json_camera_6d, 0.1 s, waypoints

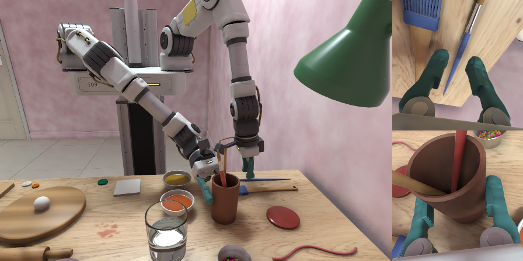R 61 150 529, 44 69 -58, -87 16 -47, 60. L 155 119 662, 13 93 35, -10 -34 93, 21. Camera 380, 1 -94 -35
{"right": {"position": [0.061, 0.150, 0.529], "rotation": [0.229, -0.709, -0.667, -0.868, 0.161, -0.469], "gripper": 0.060}, "left": {"position": [0.155, 0.119, 0.662], "rotation": [-0.987, 0.154, -0.049, -0.100, -0.344, 0.934], "gripper": 0.021}}

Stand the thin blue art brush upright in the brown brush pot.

{"right": {"position": [0.061, 0.149, 0.529], "rotation": [0.232, -0.710, -0.665, -0.867, 0.158, -0.472], "gripper": 0.050}, "left": {"position": [0.154, 0.120, 0.663], "rotation": [-0.987, 0.154, -0.052, -0.103, -0.343, 0.934], "gripper": 0.021}}
